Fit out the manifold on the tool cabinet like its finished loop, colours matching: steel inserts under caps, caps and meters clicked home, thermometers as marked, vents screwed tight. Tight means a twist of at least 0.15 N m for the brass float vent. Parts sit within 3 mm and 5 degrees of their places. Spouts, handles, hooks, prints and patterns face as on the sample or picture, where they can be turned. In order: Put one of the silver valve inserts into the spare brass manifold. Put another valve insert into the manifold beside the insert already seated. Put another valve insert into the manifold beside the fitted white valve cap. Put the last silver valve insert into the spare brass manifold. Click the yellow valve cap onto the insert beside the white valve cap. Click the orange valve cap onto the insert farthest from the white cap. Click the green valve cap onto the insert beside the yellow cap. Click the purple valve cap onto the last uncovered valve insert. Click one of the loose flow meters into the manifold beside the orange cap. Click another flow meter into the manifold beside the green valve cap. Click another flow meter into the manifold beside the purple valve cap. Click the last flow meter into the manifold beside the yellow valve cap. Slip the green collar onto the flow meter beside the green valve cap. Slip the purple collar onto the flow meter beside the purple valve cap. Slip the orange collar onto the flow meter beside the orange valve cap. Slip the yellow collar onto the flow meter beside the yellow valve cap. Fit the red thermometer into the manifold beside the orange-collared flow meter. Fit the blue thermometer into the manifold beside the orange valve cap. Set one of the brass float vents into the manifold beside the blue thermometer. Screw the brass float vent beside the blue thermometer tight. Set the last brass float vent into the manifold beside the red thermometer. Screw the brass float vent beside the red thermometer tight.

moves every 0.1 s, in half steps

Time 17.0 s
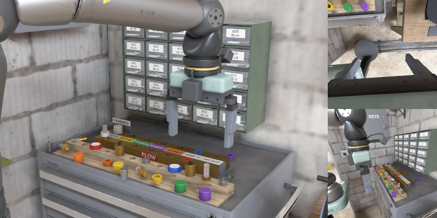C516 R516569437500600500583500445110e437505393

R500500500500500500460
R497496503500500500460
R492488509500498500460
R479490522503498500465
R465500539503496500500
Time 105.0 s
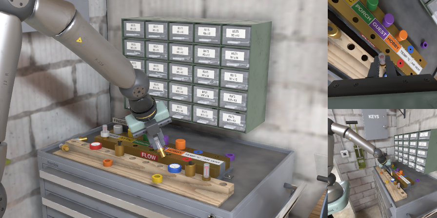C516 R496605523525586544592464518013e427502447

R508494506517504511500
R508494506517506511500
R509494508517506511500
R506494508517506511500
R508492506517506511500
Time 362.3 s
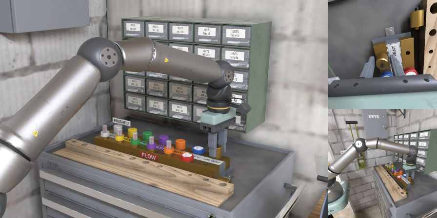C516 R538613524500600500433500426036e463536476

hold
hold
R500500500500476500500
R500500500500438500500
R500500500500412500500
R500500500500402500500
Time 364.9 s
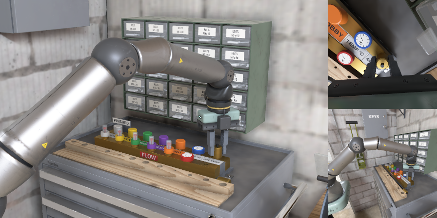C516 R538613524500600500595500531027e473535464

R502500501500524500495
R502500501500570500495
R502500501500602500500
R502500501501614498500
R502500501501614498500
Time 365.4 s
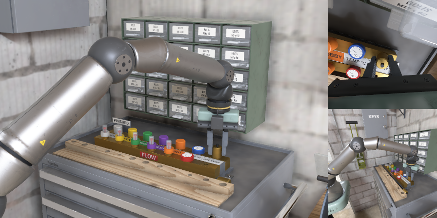C516 R538613525500600500595500468027e471535467

R500500500500614500500
R501500498500590500500
R500500500500544500500
hold
hold
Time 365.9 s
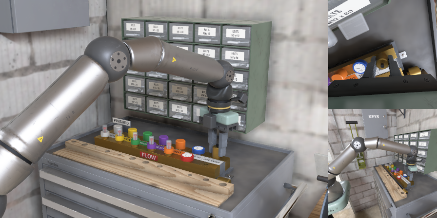C516 R538613525500600500560500420027e468535470

R500500500500504500510
R500500500500504500509
hold
R500500500
R500498500
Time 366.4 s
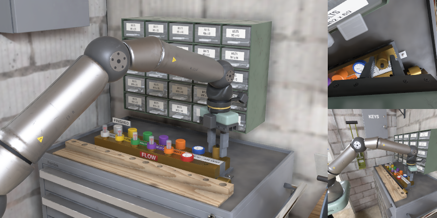C516 R538613524500600500559500419036e468535470

R500488500
R500474497
R500460484500496500500
R501454470500490500500
R502468447500482500500
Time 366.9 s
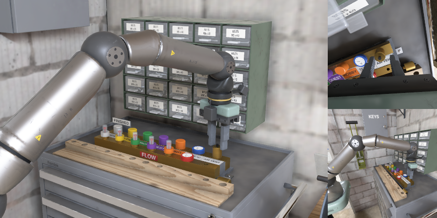C516 R538605521500600500562500421036e467531467

R503486424500476500522
R502510413500472500500
R502524413500472500500
R502532426500476500500
R502534442498480499500
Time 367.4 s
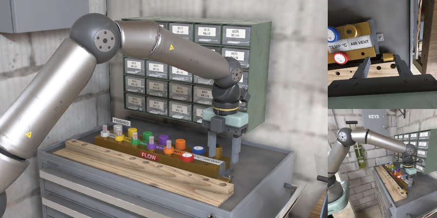C516 R539608500500600501579500438058e465522455

R501530464498488499500
R500522484
R501514496500498500500
hold
hold
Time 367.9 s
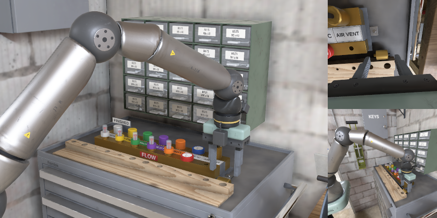C516 R539613495500600500582500443058e466521453

hold
R497512500
R496526499500500503500
R498534499
R500534500
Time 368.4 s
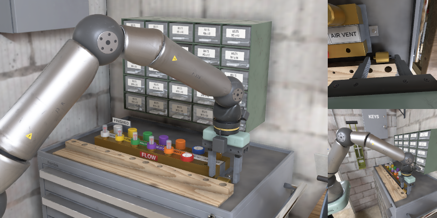C516 R538619495499600500582501443058e467522453

R500526500
R500516500
R500508500
hold
hold
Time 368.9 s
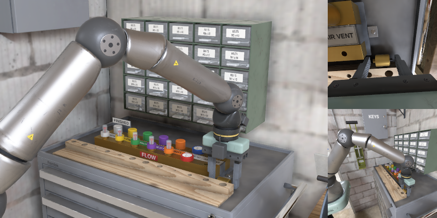C516 R538622495499600500582501443058e468524454

R500500500500500500497
hold
R500500500500500500497
hold
R500500500500500500497
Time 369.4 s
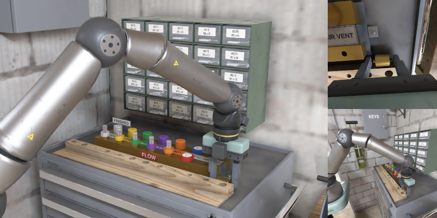C516 R538622495499600500582501443049e468524454

hold
R500500500500500500497
hold
R500500500500500500497
hold
R500500500500500500497
hold
R500500500500500500497
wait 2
R500490500
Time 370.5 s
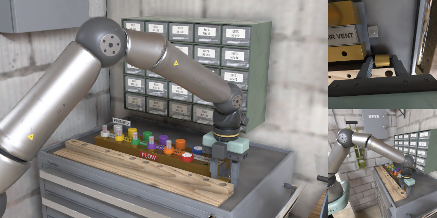C516 R538622495499600500582501443045e468524454

R506480502
R519478511
R534484518
R543492523
R543500523
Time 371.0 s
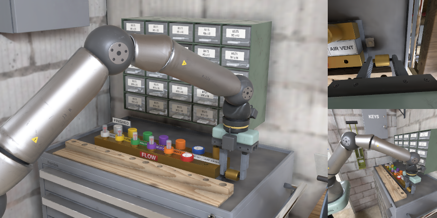C516 R546618499499600500582501443045e472528456

R531508516
R516510508500502497500
R506506502
R502502501500500500500
hold
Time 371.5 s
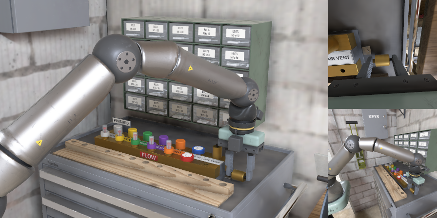C516 R550620500500600500582500443045e475532458

hold
R499504502
R500508500
R500510500
R500510500
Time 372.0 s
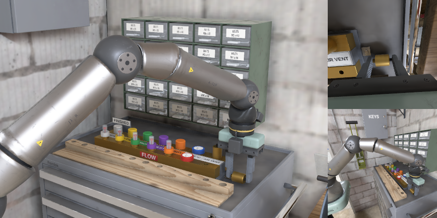C516 R549621501500600500582500443045e475533458

hold
hold
hold
R500500500500500500509
hold
hold
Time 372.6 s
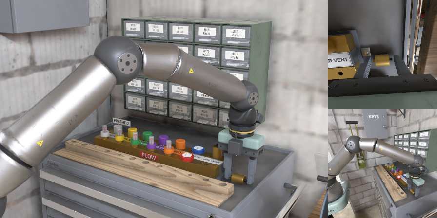C516 R549622501500600500582500443054e475533458

hold
R500492500
R500480500
R500466500502494501500
R500460500505488504500
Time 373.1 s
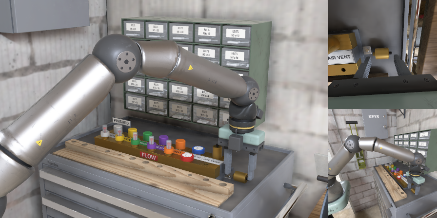C516 R549618501499600500583501444054e475532457

R500464500506480508500
R500476500508474509500
R500488503509470510500
R502494501511468512500
R502496501514468512500
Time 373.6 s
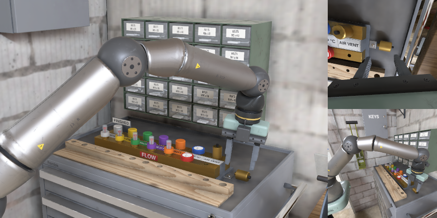C516 R549612501491599506593511464054e479534453

R502498501515468510500
R502498501514468509500
R500500503514466509500
R500498503516468508500
R502498501516468508500
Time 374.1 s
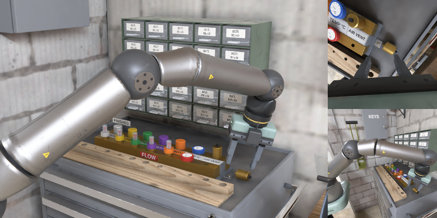C516 R550611502479597515597522497054e485539449

R502496501518468507535
R500498503519470508500
R500498500520470507500
R502500501519470505500
R500496503520470504500
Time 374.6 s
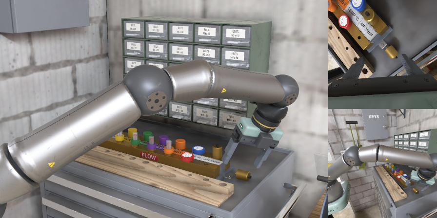C516 R550610502465591524591526533089e491547446

R500496503522470505500
R500498500523470504500
R500500503523472504500
R500498503523472504500
R502498501524472502500
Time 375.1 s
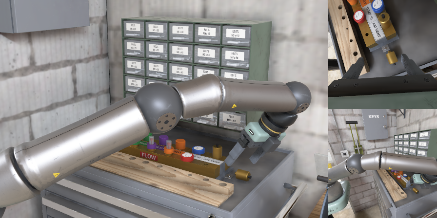C516 R550610503454583532577518562089e496556444

R500498500524474502500
R499500502524476502500
R500506503524478502500
R502512501520480501500
R502516501516486500500
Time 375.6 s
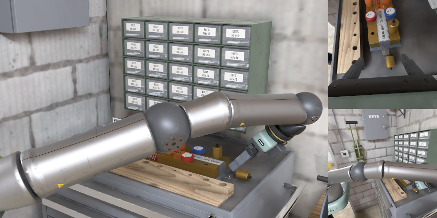C516 R550610503446575538560503580089e500566444

R499522502508492499500
R498516499504496501500
R500508500
hold
hold
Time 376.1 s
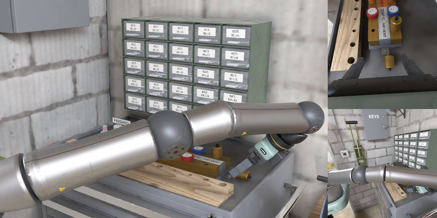C516 R550614503444573539557500582089e500568444

hold
R505504507
R508510512498502499500
R507520514
R504522508
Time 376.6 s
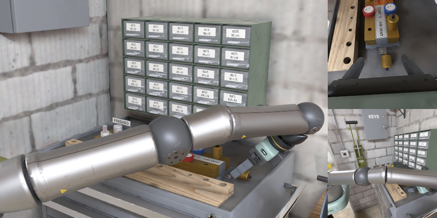C516 R551615505444573539558500582089e501573447

R502526504
R502524501
R501518498
R501512498
R500506500
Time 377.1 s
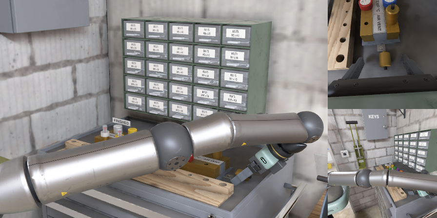C516 R552621505444573539558500582089e501576447

hold
hold
R500498500500500500496
hold
R500500500500500500496
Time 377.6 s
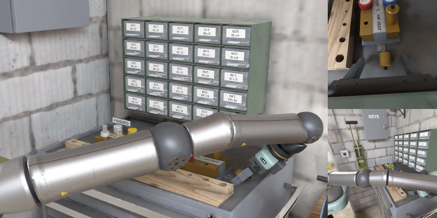C516 R552621505444573539558500582085e501576447

hold
R500500500500500500496
hold
R500500500500500500496
hold
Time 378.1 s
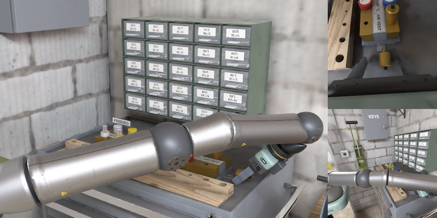C516 R552621505444573539558500582074e501576447

R500500500500500500496
hold
R500500500500500500496
hold
R500500500500500500496
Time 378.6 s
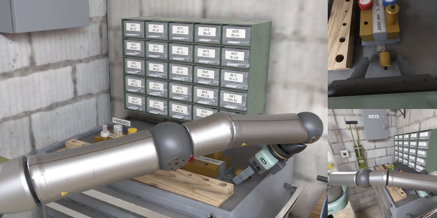C516 R552621505444573539558500582066e501576447

hold
R500500500500500500496
hold
R500500500500500500496
hold
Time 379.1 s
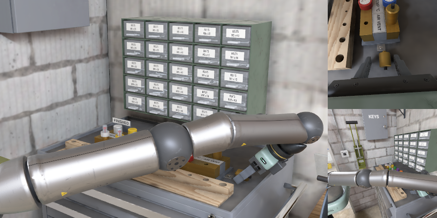C516 R552621505444573539558500582054e501576447

R500500500500500500496
hold
R500500500500500500496
hold
R500500500500500500496
